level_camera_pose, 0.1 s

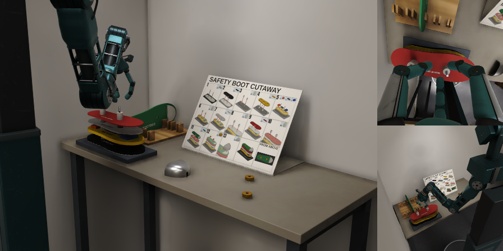R -253 395 1810, 10 99 9, 46 3 -89, 37, tips 0 -27 152, 23 13 153, -23 13 153. Base. Camera 662, 0 27 96, 100 0 0
R437599702510599509546503411037t500500500i500500500m500500500 B500500500

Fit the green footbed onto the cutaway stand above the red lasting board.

R440603715524595522554506416037
